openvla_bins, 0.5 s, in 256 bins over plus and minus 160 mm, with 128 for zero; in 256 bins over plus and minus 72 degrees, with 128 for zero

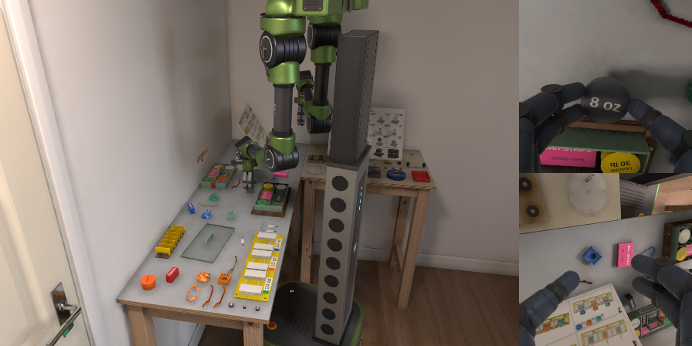R 224 -269 2091, -6 99 9, -18 8 -98, 48, tips 0 -33 145, 12 32 146, -12 32 147. L -48 57 1880, 1 91 42, 18 -42 89, 39, tips 0 29 145, 12 -27 146, -12 -26 146. Base. Camera 893, -1 -91 -42

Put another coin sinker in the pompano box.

128 128 128 128 128 128 98 128 128 128 128 128 128 128 128 128 189 129 90 128 128 128 48 128 128 128 128 128 128 128 128 128 128 128 128
